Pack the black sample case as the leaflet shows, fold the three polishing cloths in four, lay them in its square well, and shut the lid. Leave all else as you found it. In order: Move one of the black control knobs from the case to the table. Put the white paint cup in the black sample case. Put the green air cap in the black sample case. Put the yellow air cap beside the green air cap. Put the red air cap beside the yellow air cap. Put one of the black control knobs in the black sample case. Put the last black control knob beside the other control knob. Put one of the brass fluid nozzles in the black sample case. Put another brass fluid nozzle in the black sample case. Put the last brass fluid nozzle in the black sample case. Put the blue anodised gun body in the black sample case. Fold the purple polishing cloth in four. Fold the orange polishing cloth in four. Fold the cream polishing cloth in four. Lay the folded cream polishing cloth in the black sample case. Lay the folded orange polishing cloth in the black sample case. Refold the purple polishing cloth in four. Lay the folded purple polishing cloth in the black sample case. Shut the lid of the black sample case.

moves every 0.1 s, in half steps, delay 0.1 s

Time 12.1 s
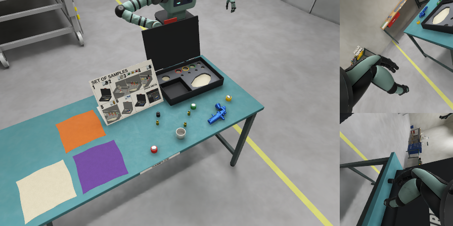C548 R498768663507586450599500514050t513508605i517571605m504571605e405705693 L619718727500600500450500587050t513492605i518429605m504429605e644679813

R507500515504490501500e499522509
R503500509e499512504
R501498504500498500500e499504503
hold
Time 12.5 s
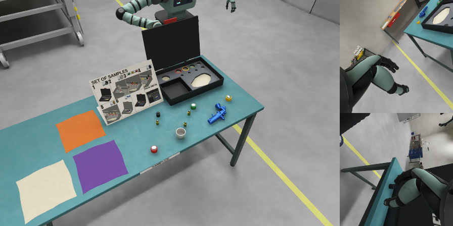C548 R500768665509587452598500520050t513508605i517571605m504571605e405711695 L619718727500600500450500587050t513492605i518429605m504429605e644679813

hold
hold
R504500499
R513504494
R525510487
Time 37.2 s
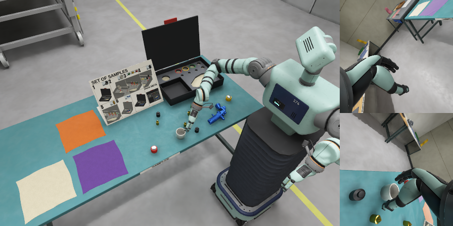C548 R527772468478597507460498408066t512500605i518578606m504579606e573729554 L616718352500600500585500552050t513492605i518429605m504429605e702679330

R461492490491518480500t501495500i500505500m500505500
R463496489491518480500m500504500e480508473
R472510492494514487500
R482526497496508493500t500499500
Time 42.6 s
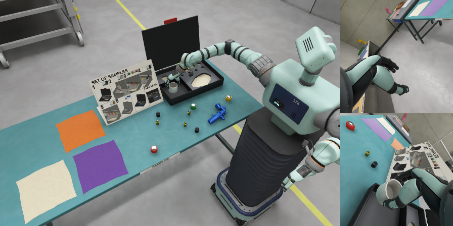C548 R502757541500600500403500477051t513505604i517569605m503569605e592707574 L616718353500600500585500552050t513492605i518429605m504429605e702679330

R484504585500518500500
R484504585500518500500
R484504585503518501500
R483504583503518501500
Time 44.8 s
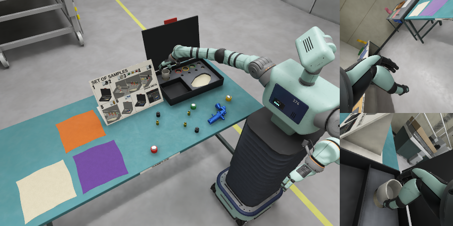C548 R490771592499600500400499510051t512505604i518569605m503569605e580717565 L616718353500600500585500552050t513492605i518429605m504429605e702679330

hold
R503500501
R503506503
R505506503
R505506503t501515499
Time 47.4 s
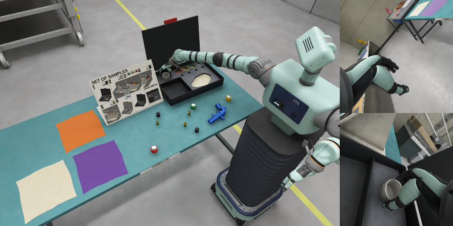C548 R490779593500600500400500510057t513502604i518571606m503571605e578721562 L616718353500600500585500552050t513492605i518429605m504429605e702679330

Rt500499500
hold
Rt499502500
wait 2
R504484499
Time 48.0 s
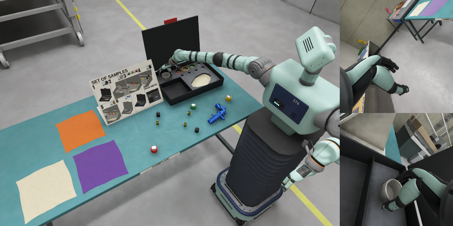C548 R490779593499600500400499510066t513500604i518578606m503578605e578721562 L616718353500600500585500552050t513492605i518429605m504429605e702679330

R505468496
R511448490
R520434483502496499500t500501500i500499500
R537446467506486500500
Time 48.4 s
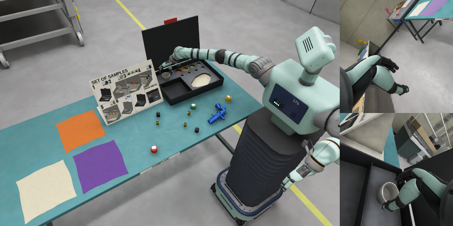C548 R491772592499600501400499510066t512500604i518578606m503578605e582718566 L615718353500600500585500552050t513492605i518429605m504429605e702679330

R555464450506480500500t500502500m500499500
R565472443506476500500t500501500
R567476442508476499500t500501500i500499500
R562482439508476497500m500499500
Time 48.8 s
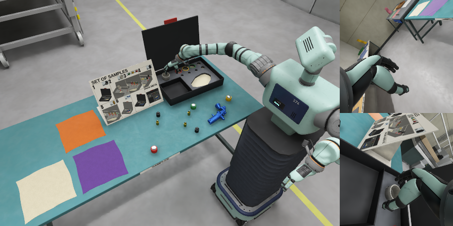C548 R501765583499600506400499496064t513501604i518578606m503578605e597711575 L616718353500600500585500552050t513492605i518429605m504429605e702679330

R559486436506476498500
R553494430504474501500
R545500426504474501500t500501500i500499500
R543504425503474501500
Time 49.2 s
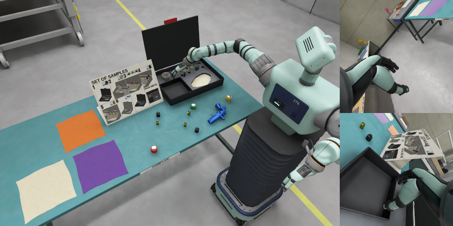C548 R514762569497599512402499478063t513501604i518577606m503577605e609708579 L616718353500600500585500552050t513492605i518429605m504429605e702679330

R542504423503472501500m500499500
R544504422504472501500
R542504423503474501500
R542506423503474501500
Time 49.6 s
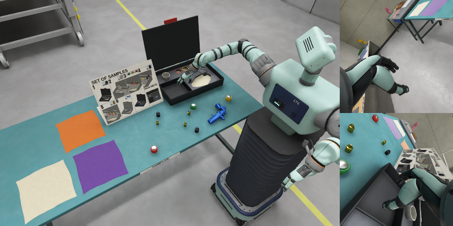C548 R523764552493599515409499459061t513502604i518576606m503576605e615709580 L616718353500600500585500552050t513492605i518429605m504429605e702679330

R542506423504474501500t500501500i500501500e510510499
R541508425504474501500i500499500e505516496
R540516430503476501500t500501500m500499500
R535536440500486500500t500505500
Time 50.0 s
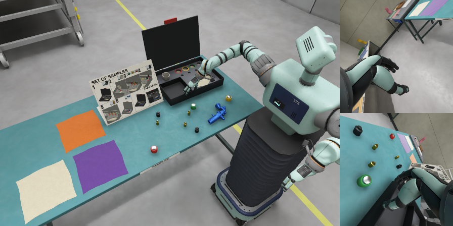C548 R532766535488598517419500442061t513503604i518576606m503576605e617711579 L616718353500600500585500552050t513492605i518429605m504429605e702679330

R527552453t500501500i500499500
R519544468
R513526481
R506510492
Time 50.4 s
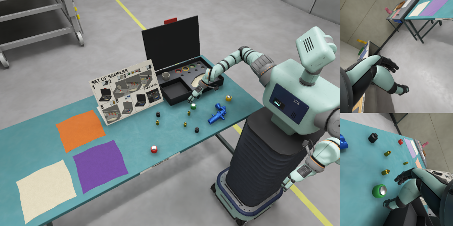C548 R538776524487598516422500437058t513504604i518575606m503575605e618720577 L616718353500600500585500552050t513492605i518429605m504429605e702679330

hold
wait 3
R500498500
R500500500
hold
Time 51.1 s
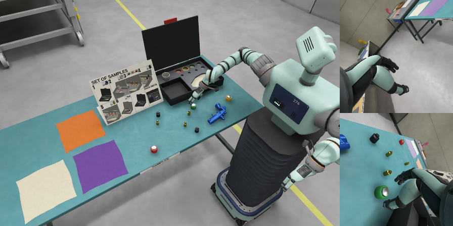C548 R539777524487598516422500437058t513504604i518575606m503575605e619722576 L616718353500600500585500552050t513492605i518429605m504429605e702679330

hold
hold
R503502501i500499500m500499500
R501508502t500501500i500498500m500498500
R500518500t500505500m500499500
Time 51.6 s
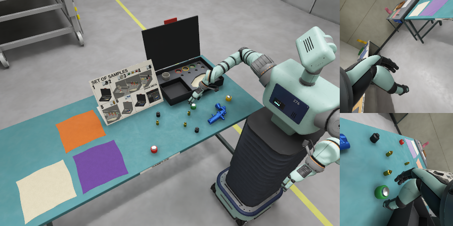C548 R539778524487598516422500437058t513504604i518575606m503575605e619722576 L616718353500600500585500552050t513492605i518429605m504429605e702679330

R500526500t500502500m500498500
R502530499501500502500t500503500i500499500
R502528499t500507500i500495500m500497500
R500520500t500501500i500500499m500499500
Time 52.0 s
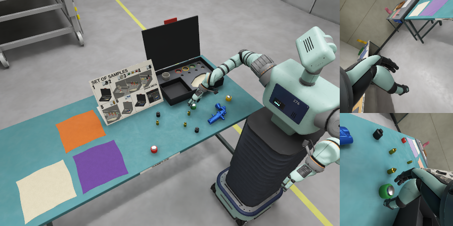C548 R539784524487598516422500437053t513507604i518573606m503573605e620726574 L616718353500600500585500552050t513492605i518429605m504429605e702679330

R500512500t500498500i500500499
Ri500501500
hold
hold
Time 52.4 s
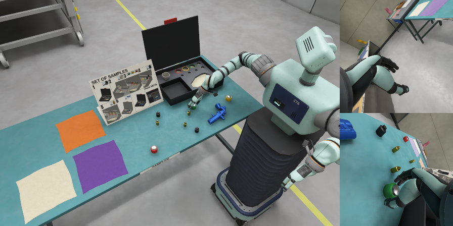C548 R539787524486598516422500437052t513507604i518572605m503572605e620728573 L616718353500600500585500552050t513492605i518429605m504429605e702679330

hold
Rt500506500i500495500m500495500
hold
Ri500495500m500495500
Rt500504500i500495500m500495500
Rt500504500i500495500m500495500
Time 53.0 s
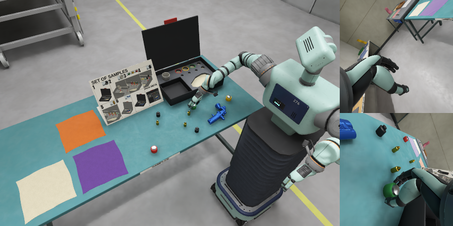C548 R539787524486598516422500437042t513512604i518567605m503567605e620728573 L616718353500600500585500552050t513492605i518429605m504429605e702679330

Rt500504500i500495500m500495500
Rt500504500i500495500m500495500
Rt500501500i500499500m500499500
Rt500506499i500497499m500499499
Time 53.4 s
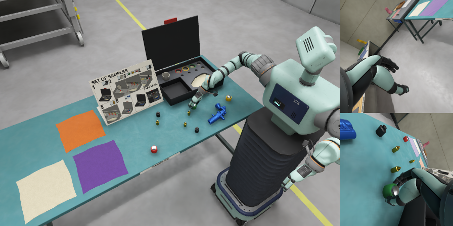C548 R539787524486598516422500437034t513515604i518562605m503562605e620728573 L616718353500600500585500552050t513492605i518429605m504429605e702679330

Rt501512498i500494499m500497499
Rt501514497i500492498
Rm500496499
Rt501514497i499490498m501494498
Rt501511498i499492499m501494499
Rt500509499i500493499m500495499
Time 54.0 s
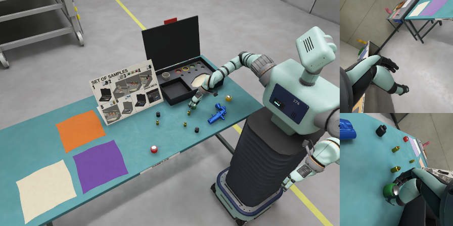C548 R539787524486598516422500437033t513517604i518561605m503562605e620728573 L616718353500600500585500552050t513492605i518429605m504429605e702679330

hold
Rm500496499
R503490501i499494499
R503478501
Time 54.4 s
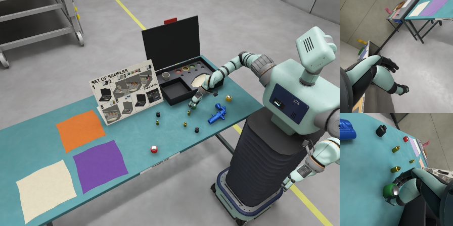C548 R539787524486598516422500437033t513516605i518561605m503562605e620728573 L616718353500600500585500552050t513492605i518429605m504429605e702679330

R500458500
R499432498
R501420504e494452519
R502424512e500448519
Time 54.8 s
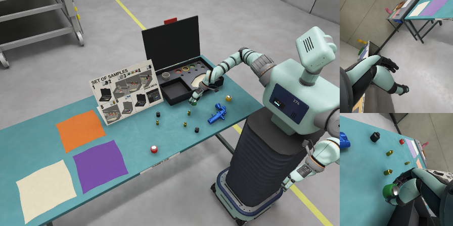C548 R539776524486598516422500437033t513516605i518561605m503562605e619722576 L616718353500600500585500552050t513492605i518429605m504429605e702679330

R504442530t501512498i500493499m500495499e514450516
R506468557500502500500t501514497i500492498e532458513
R508486575500504500500i500491498e542472507
R507494586500506500500t501514497e552502498
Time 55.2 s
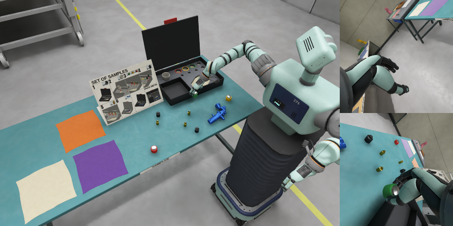C548 R539766531487598516422500437033t513516605i518561605m503562605e622711580 L616718353500600500585500552050t513492605i518429605m504429605e702679330

R508496588500506500500e554534486
R507496586e546546480
R507498584502504499500e534528487
R507498586502506499500e523522488
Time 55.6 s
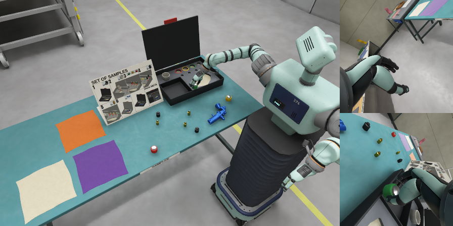C548 R541765551487598516420499440032t513516604i518561605m503562606e633716577 L616718353500600500585500552050t513492605i518429605m504429605e702679330

R507496586500506500500e519524487
R509496584500506500500
R509498585
R507496586502504499500
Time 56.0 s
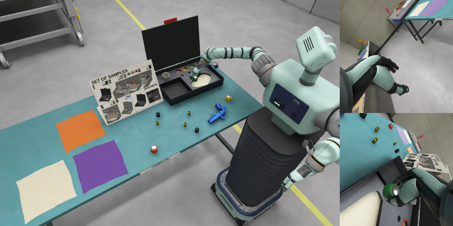C548 R542766570488598516418500443032t513516604i518561605m503562606e638720575 L616718353500600500585500552050t513492605i518429605m504429605e702679330

R507496584502506499500
R507496584503506501500
R507494584503506501500
R507494584
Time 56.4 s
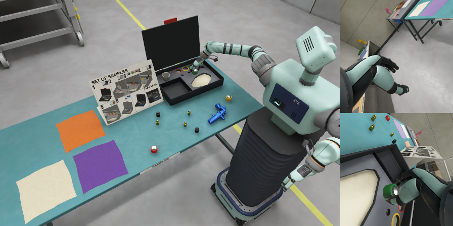C548 R544765589489598517416499446032t513516604i518561605m503562606e636719576 L616718353500600500585500552050t513492605i518429605m504429605e702679330

R509496585502504499500
R507496584502506499500
R506498582502506499500
R504504581502504499500
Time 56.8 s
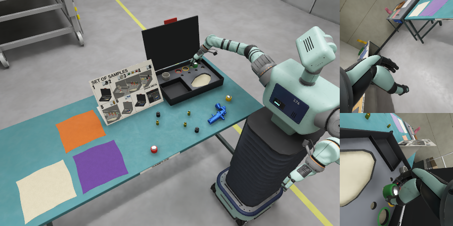C548 R546765611489598517414499449032t513516604i518561605m503562606e630718577 L616718353500600500585500552050t513492605i518429605m504429605e702679330

R495518573502504499500
R482538561
R479542545
R484530527
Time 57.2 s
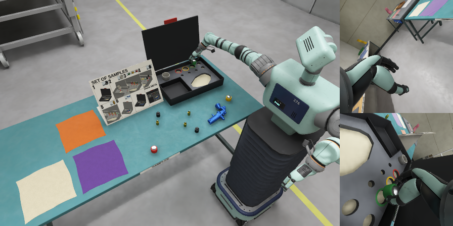C548 R544772626489598516413499451032t513516604i518561605m503562606e614719577 L616718353500600500585500552050t513492605i518429605m504429605e702679330

R492514513m501494498
R497502505
hold
hold
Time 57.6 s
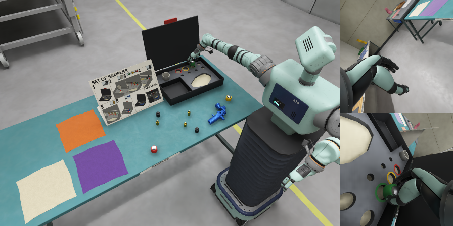C548 R542776629490598517413499451032t513516604i518561605m503562605e602718575 L616718353500600500585500552050t513492605i518429605m504429605e702679330

hold
R501498497
R503502497
R505506496
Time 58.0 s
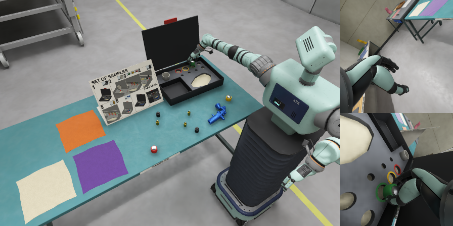C548 R542776629490598518413500451032t513516604i518561605m503562605e603718575 L616718353500600500585500552050t513492605i518429605m504429605e702679330

R504506494
R503504495
R503506497
R501506497
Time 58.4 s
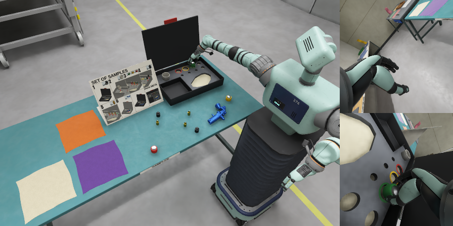C548 R543778628490598518413500451032t513516604i518561605m503562605e604719575 L616718353500600500585500552050t513492605i518429605m504429605e702679330

R501506497
R502506499
R502506499
R499504498
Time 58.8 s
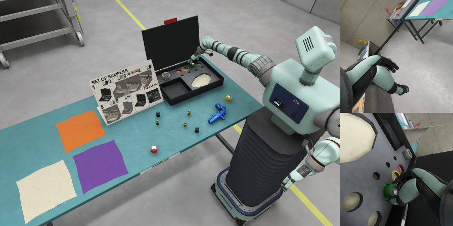C548 R543781628490598518413500451032t513516604i518561605m503562605e602720574 L616718353500600500585500552050t513492605i518429605m504429605e702679330

hold
R502496499
hold
hold
hold
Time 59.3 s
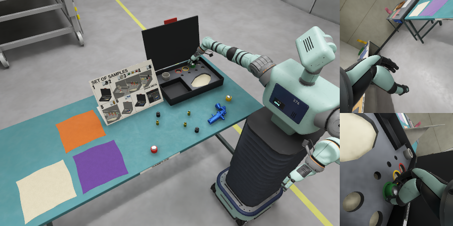C548 R543782628490598518413500451032t513516604i518561605m503562605e601720574 L616718353500600500585500552050t513492605i518429605m504429605e702679330

hold
R501494497
hold
hold
R501496497t501512498i499493499m500495499
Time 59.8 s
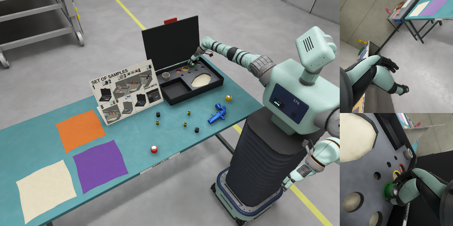C548 R543781628490598518413500451032t513516604i518561605m503562605e601720574 L616718353500600500585500552050t513492605i518429605m504429605e702679330

Rt500505499i499497499m500498499
Rt500499500i500501500m500501500
Rt500499500
Rt500499500i500502500m500502500
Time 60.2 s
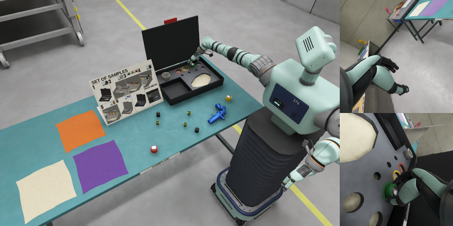C548 R543781628490598518413500451035t513515604i518562605m503563605e602720574 L616718353500600500585500552050t513492605i518429605m504429605e702679330

Rt500498500i500502500m500502500
Rt500496500i500505500m500505500
Rt500496500i500505500
hold
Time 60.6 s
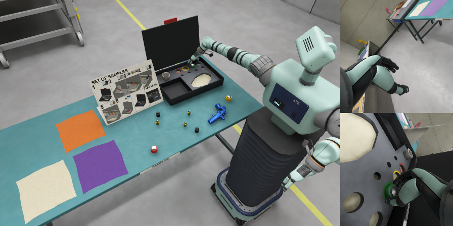C548 R543781628490598518413500451041t513512604i518565605m503567605e602720574 L616718353500600500585500552050t513492605i518429605m504429605e702679330

hold
hold
Ri500501500
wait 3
R503484497t500499500m500501500
R504470492t500498500i500502500m500503500
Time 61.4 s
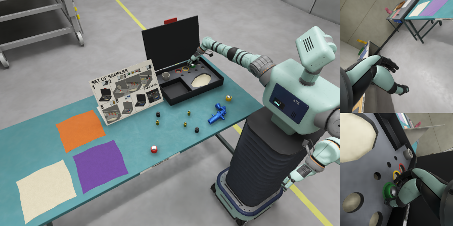C548 R543781628490598518413500451046t513510604i518569605m503568605e602720574 L616718353500600500585500552050t513492605i518429605m504429605e702679330

R511454482500498500500
R519442468500496500500t500498500i500502500
R530446450501492502500t500498500i500502500m500502500
R538456437499488503500t500498500i500502500
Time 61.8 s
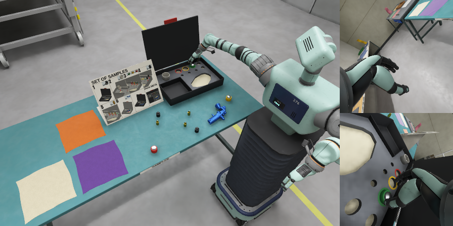C548 R546771623490598519414501449050t513508604i518571605m503571605e615720577 L616718353500600500585500552050t513492605i518429605m504429605e702679330

R541462434498486501500t500498500i500502500m500502500
R541470434498486501500
R543482433498484501500
R548492434497480499500t500499500e558510483
